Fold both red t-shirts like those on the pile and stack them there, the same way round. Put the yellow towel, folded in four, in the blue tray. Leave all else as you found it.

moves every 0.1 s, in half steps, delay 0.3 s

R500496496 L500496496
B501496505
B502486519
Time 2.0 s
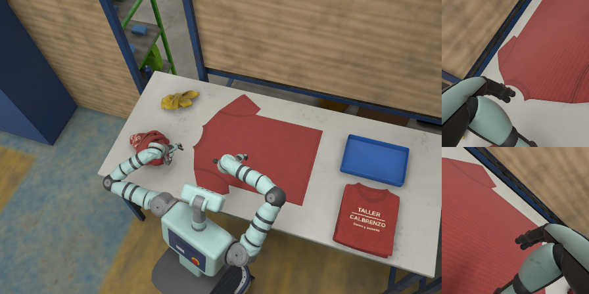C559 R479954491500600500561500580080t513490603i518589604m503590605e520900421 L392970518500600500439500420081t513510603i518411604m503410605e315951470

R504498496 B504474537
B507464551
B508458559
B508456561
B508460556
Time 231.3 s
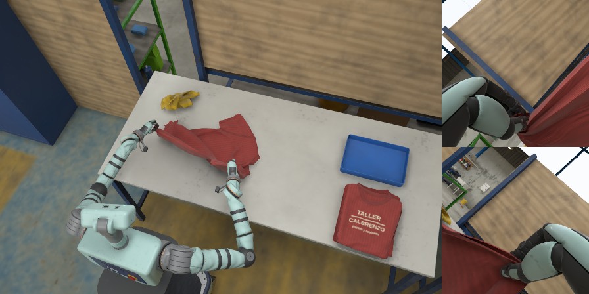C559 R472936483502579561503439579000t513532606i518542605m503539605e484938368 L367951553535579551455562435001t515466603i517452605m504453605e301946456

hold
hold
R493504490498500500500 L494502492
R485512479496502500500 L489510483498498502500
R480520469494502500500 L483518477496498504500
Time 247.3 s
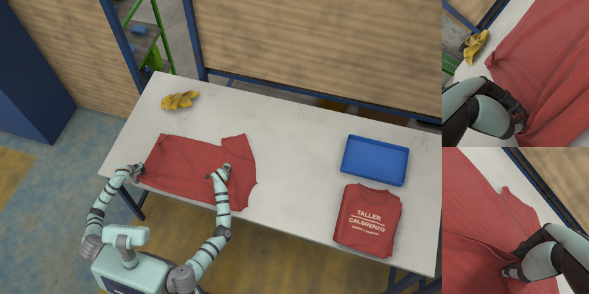C559 R460999505503600508534491594000t513532606i518542605m503540605e455977407 L338999509500600500459500409001t515467604i518453605m504454604e282996445

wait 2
Rt502520492i498488494m501495497 Lt500487495i499509496m500503499
Rt501508496i500498498m501504499 Lt499497498i500501498m500497500
Rt500492499i500514502m500513500 Lt498510500i500490500m500488501
Rt500484499i497523501m500521500 Lt498517501i500485501m500485501
Rt500481500i498521499m501520500 Lt498518501i500484501m500486501
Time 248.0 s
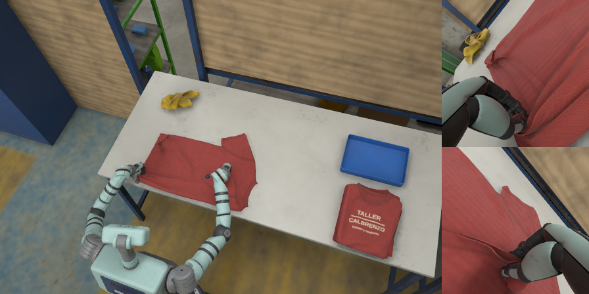C559 R460999505504600508534491594000t513532606i521541605m503540605e455977407 L338999509500600500460500408001t515467604i518453605m504453604e282996445

Rt500488500i498512498m501513500 Lt499512501i500491500m500493500
Ri499504499m501505500 Lt500505500i500497500
Rm500501500 Lt500501500
hold
hold
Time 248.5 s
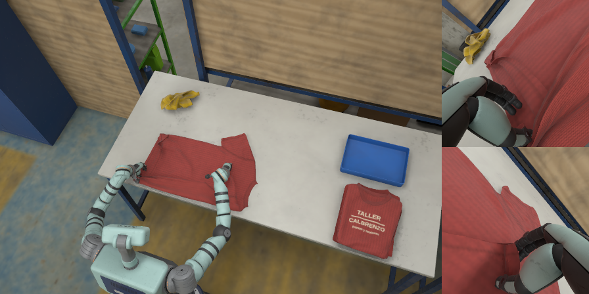C559 R460999505504600508534491594033t513516604i518563605m504562605e455977407 L338999509500600500460500408034t512484605i518437605m504437605e282996445

hold
Rt500501500
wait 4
L500496496
hold
hold
R507494516506500498500t500498500i500501500m500502500 L507494518t500501500i500499500m500499500
R514490537512500497500t500497500i500503500m500503500 L516488539t500502500i500498500m500497500
R516472543514500495500t500496500m500503500 L515468545t500503500i500497500
R514448537514500493500m500502500 L510446541
R509428521516500493500t500497500i500503500m500503500 L494428526t500504500i500497500m500497500
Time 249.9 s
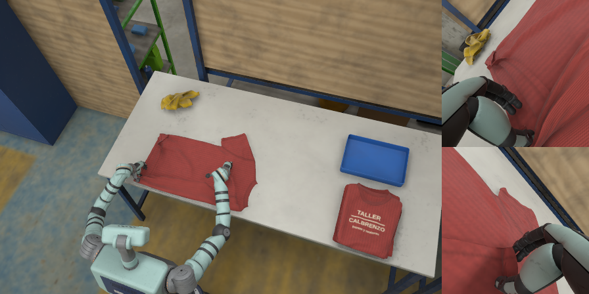C559 R462999510505599513534487593036t513515604i518564605m503564605e453974409 L340999514500600499460499408035t513484604i518437606m504437605e285994447

R504424506514500495500 L483420509
R500450498508500496500 L486446499e505478514
L494480498
R500498498
hold
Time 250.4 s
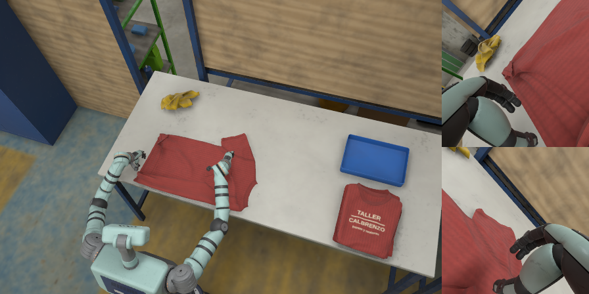C559 R464986516509597524533474591043t513512604i518567605m503567605e452967412 L339986521500600500460500408043t512488604i518433606m503433605e288984454

L502496494t500499500i500501500m500501500
L507498484500496500500
L514500475500490500500t500496500i500503500m500503500
L520508469500484500500m500501500
L522516465500480500500t501492499i500505499m500502499
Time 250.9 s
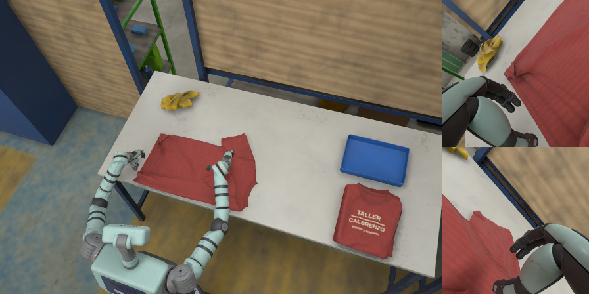C559 R464985516510597524533474591043t513512604i518568605m503568605e453967412 L339985520500600500460500408043t512489604i518433606m503433605e289983455

L518528471500478500500t500496500i500503500m500504500
L511540479500480500500t500497500i500503500m500502500
L505556486500484500500t500500501i500501500
L502564492500490500500t500499500i500502500
L500542496t500501500i500500499m500502500
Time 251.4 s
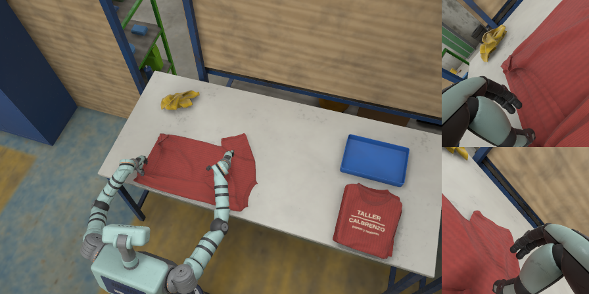C559 R465985516510597524533474591043t513512604i518568605m503568605e453967412 L344993512500600500478500402032t513482604i518438605m504437605e289989452

L500512496i500499500
L500498496t500501500i500499500
hold
hold
hold
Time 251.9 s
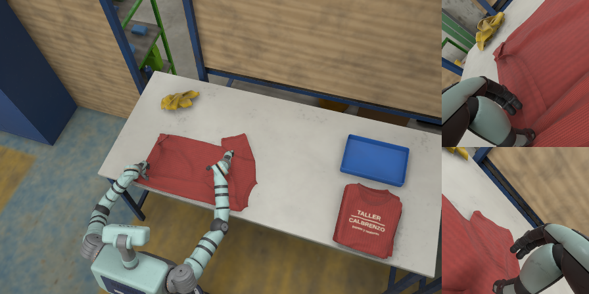C559 R464985516510597524533474591043t513512604i518568605m503568605e453967412 L344999512500600500483500402032t513483604i518439605m504438605e289994448

Lt500499500
Lt500494499i500503500m500501500
Lt500496500m500503500
L500496496i500502500m500501500
L498498496t500501500
Lt500499500i500501500m500501500
Lt500493498i500505499m500503499
Lt500498500i500503500m500503500
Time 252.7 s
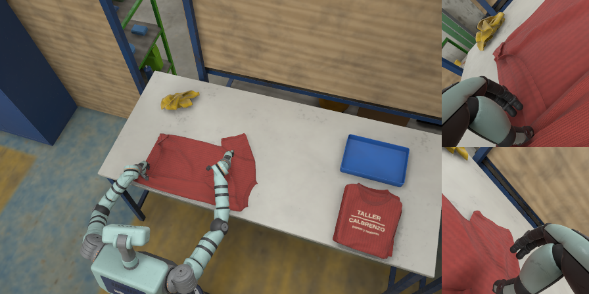C559 R465985516510597524533474591043t513512604i518568605m503568605e453967412 L344999511500600500482500402026t513479604i518441605m504440605e288994448

L500496496t500499500i500501500m500501500
Lt500497500i500502500m500501500
Lt500500501i500501500m500502500
Lt500497500i500502500m500501500
Lt500501500i500499500
Lt500498500i500501500
Lt500494499i500503500m500502500
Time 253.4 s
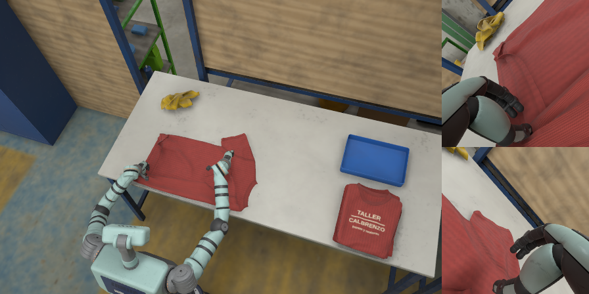C559 R465985516510597524533474591043t513512604i518568605m503568605e453967412 L344999511500600500482500402018t513475604i518445605m504444605e288994448

L500498496t500499500i500503500m500503500
Lt500498500i500501500m500501500
Lt500502500
Lt500500501i500501500
Lt500495499i500504499m500502500
L498496496t500498500i500503500m500503500
Lt500499500m500504500
Li500498500m500499500
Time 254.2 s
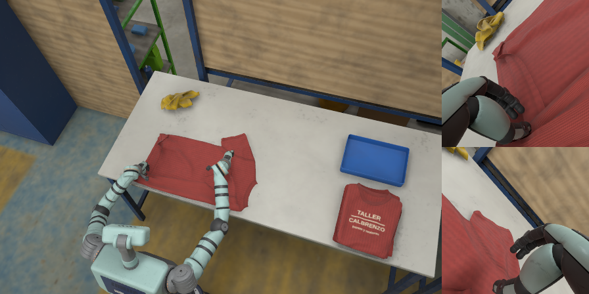C559 R465985516510597524533474591043t513512604i518568605m503568605e453967412 L344999511500600500482500402012t513472604i518448605m504446605e288995448

Lt500495499i500502500m500501500
Lt500501500i500499500
Lt500497499i500503500m500502500
Lt500502501i500500501m500500501
Lt500500501i499500500m500499500
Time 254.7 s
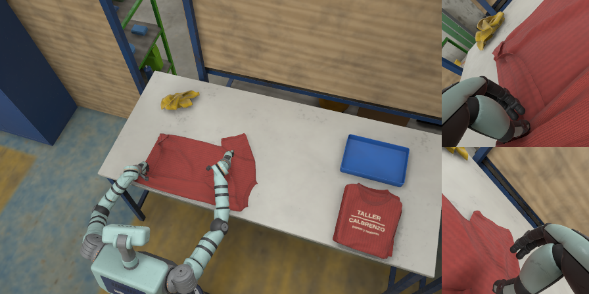C559 R465985516510597524533474591043t513512604i518568605m503568605e453967412 L344999511500600500482500402007t513469604i518450605m504448605e288995448

L500496496t500496499i500502499m500502499
L500498496t500499500i500503500m500504500
L500498496t500497499i500502500m500501500
Lt501494498i500504499m500502500
Lt500501501i500501500m500502500
Lt500499500i500502500m500502500
Lt499504502i500499501m500500501
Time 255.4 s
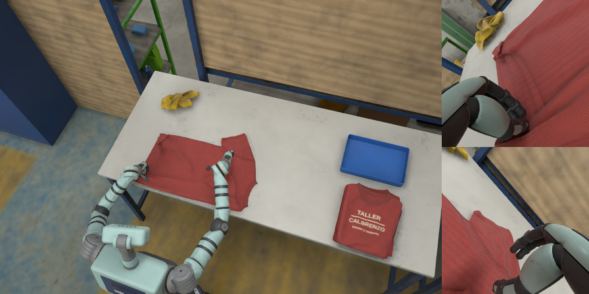C559 R465985516510597524533474591043t513512604i518568605m503568605e453967412 L344999511500600500482500402003t513468604i518452605m504451605e288995448

Lt500497500i500504500m500505500
Li500504500
Lt500495500i500505500m500506500
Lt500496500i500505499m500505500
Lt500495500i500506498m500505500
Lt500494499i500503499m500501499
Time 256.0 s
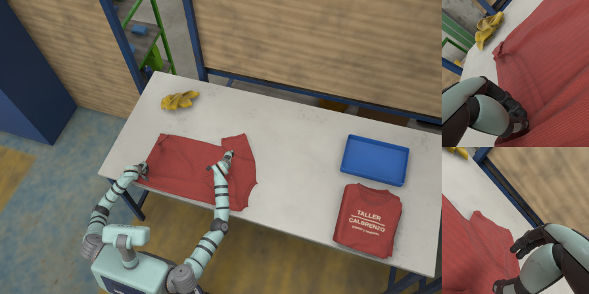C559 R465985516510597524533474591043t513512604i518568605m503568605e453967412 L344999511500600500482500402000t513466604i518456606m504455605e288995448

Lt501492497i499506498m500502498
Lt501486495i499509497m500504498
Lt502484493i498512495m500506497
Lt502485494
hold
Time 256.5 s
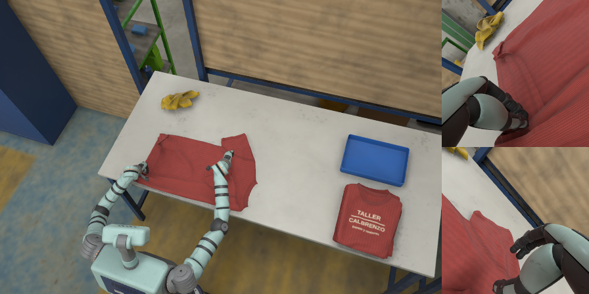C559 R465985516510597524533474591043t513512604i518568605m503568605e453967412 L344999511500600500482500402000t512464605i518457606m504459606e288995448

hold
Lt502497499i503503499m501499500
L500492498t502499499i503501500m501498500
L500474502500504500500t502500499
L500462508500510500500t501498499
L503468518500516500500t500496499i500503499m500501500
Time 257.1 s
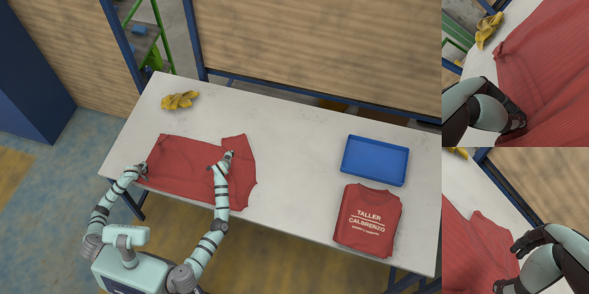C559 R465985516510597524533474591043t513512604i518568605m503568605e453967412 L344999511500600500482500402000t511464605i515457606m503460605e288995448

L504482528500520500500i500503499
L506496534500520500500
L508506533502520500500t501497499m500501499
L507512522502516500500i500502499
L503516512500510500500
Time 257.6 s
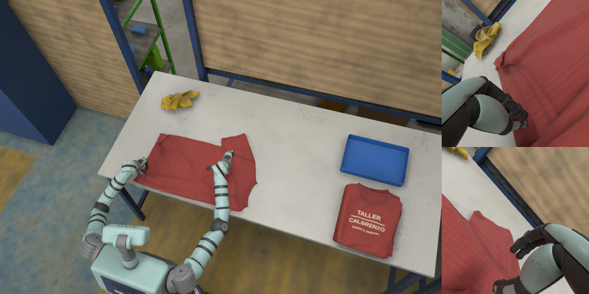C559 R465985516510597524533474591043t513512604i518568605m503568605e453967412 L344997515500600499471499404000t512464605i518457606m503458605e289990451

hold
L500500498t501496498i499503499
hold
Lm500501500
L500494496i500503499
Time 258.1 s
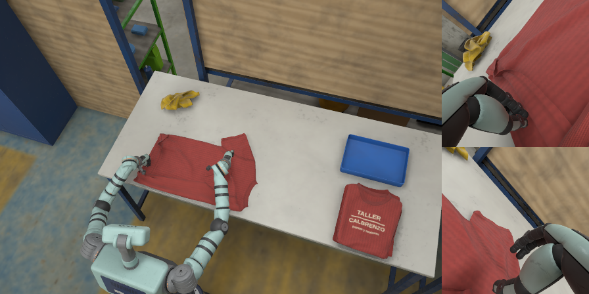C559 R464985516510597524533474591043t513512604i518568605m503568605e453967412 L346999521500600499460499408000t512464604i518457606m503458605e291989452

L498488496t500499500i500501500m500499500
L498480494t500503500i500497500m500497500
L497474490500498500500t500508500i501492500m500492500
L493472488500496500500t500505500i500494500m500496500
L493476486500496500500t500508500i500492499m500492500
L493480486500496500500t500503500i499497499m500497500
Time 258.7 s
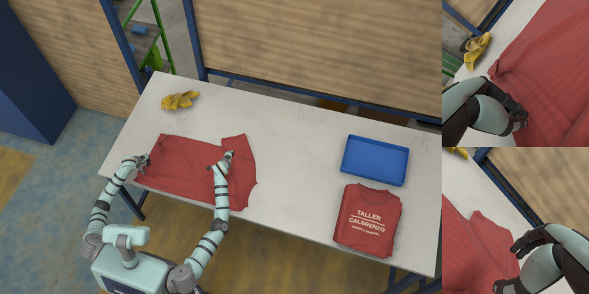C559 R465985516510597524533474591043t513512604i518568605m503568605e453967412 L345998520500600499460499408000t512465604i518456606m503457605e290988453

L491486483t501507500i500494499m500492500
L491490481500498500500t501503500i500498500m500497500
L491490479t501507500i500493500m500492500
L491490477500498500500t500503500i500497500m500497500e496508494
L491492475t500507500i500493500m500493500
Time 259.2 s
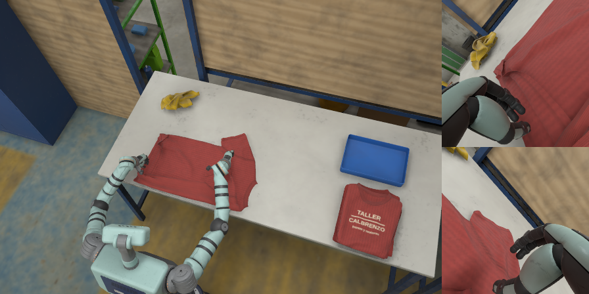C559 R465985516510597524533474591043t513512604i518568605m503568605e453967412 L343994517500600500463499407011t512473604i518449605m503449605e288987453

L491494475500498500500t500503500i500497500m500497500
L492492473t500507500i500493500m500493500
L490492471t500503500i500497500m500497500
L490494469500498500500t500508500i500493500m500493500
L492496469t500503500i500498500m500498500
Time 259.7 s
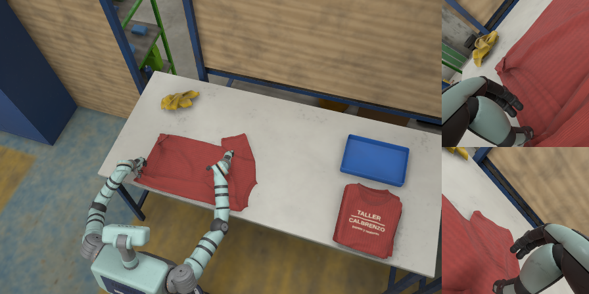C559 R465985516510597524533474591043t513512604i518568605m503568605e452967412 L341992512500600500465500406027t513480604i518441605m503441605e285989451

L492496473t500506500i500495500m500495500
L495496482
L499496490
hold
hold
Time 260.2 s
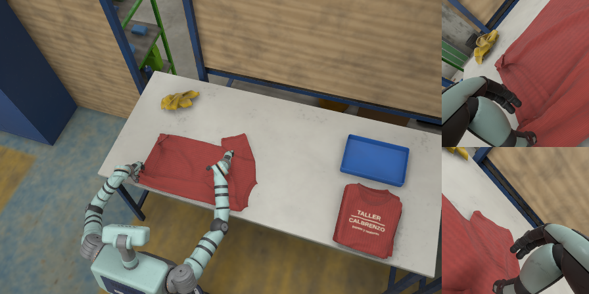C559 R464985516510597524533474591043t513512604i518568605m503568605e452967412 L338992504500600500466500406039t513487604i518435605m503435605e280990448

L500498496t500499500i500501500m500501500
L502508494
L503520490m501500500
L503528490t500495500i500503500m500501500
L502532492t500499500i500501500
L502538496t500494500i500504500m500502500e509530482
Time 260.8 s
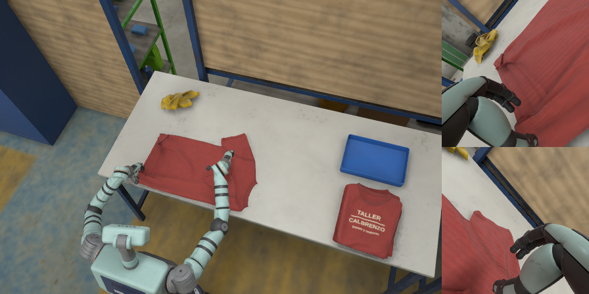C559 R464985516510597524533474591043t513512604i518568605m503568605e452967412 L338994503500600500466500406043t513489604i518433605m503433605e279992447

L500540498t500501500i500499500m500501500
L500526498
hold
hold
hold
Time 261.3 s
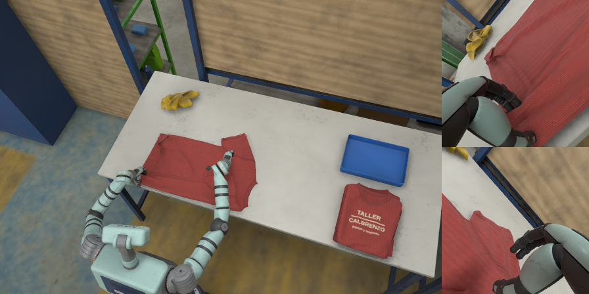C559 R465985516510597524533474591043t513512604i518568605m503568605e452967412 L339999502500600500466500406038t513485604i518436605m503434605e280998443

hold
L502496500t500503500i499497500m500497500
L502496502i499496500m500496500
L502498502t500505500i499493500m500494500
L502498502t500502500i500495500
L502498502t500505501i500493500m500493500
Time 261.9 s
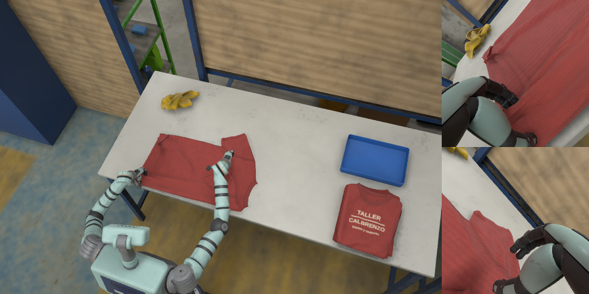C559 R464985516510597524533474591043t513512604i518568605m503568605e452967412 L339999502500600500466500406042t512488604i518433605m503433605e280998442

L502498502t500502500m500495500
L502498504t501505501i500493500m500492500
L502498504t501503500i501495500
L502498502t500506500i501493499m501493500
L502498502i501494499m501494500
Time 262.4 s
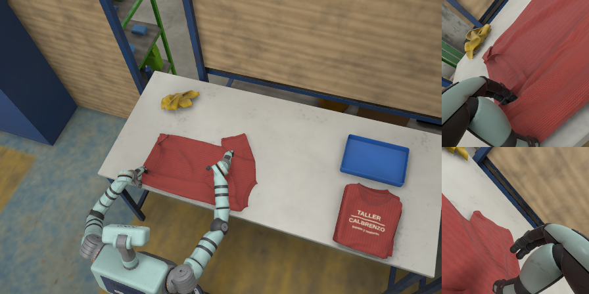C559 R464985516510597524533474591043t513512604i518568605m503568605e452967412 L340999503500600500466500406055t512493604i517425605m503425605e280998443

L502498502t500505500i500493499m501494500
L502498502t500504500m500495500
L502498504t500505500i500495500m500495500
Lt500504500i500496500m499495500
L502498502t500504500i500496500m499495500
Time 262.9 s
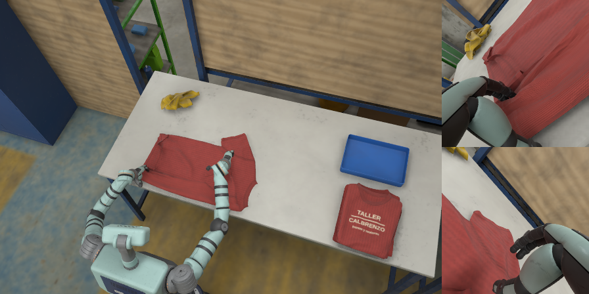C559 R464985516510597524533474591043t513512604i518568605m503568605e452967412 L340999505500600500466500406071t512500605i518416605m504417605e281998443

L502500504t500504500i500497499m499495500
L502500504t500504500i500497499m500496500
L502500502t500504499i500496498m500495499
L502500502
L500500504t500503499
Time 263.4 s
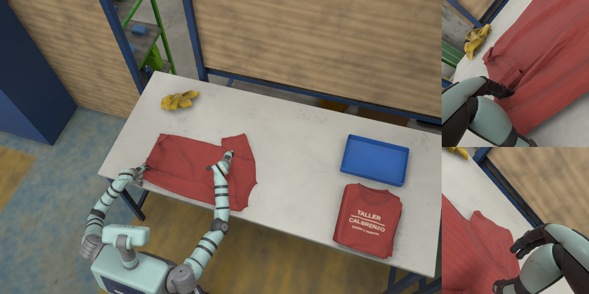C559 R465985516510597524533474591043t513512604i518568605m503568605e452967412 L341999506500600500466500406081t512507604i518411604m503410605e282997444

L500500502m500498500
Lm500499501
Lm500500501
Lm500501501
L500494498t500499500i500498499m500502500
L500458498m500503500
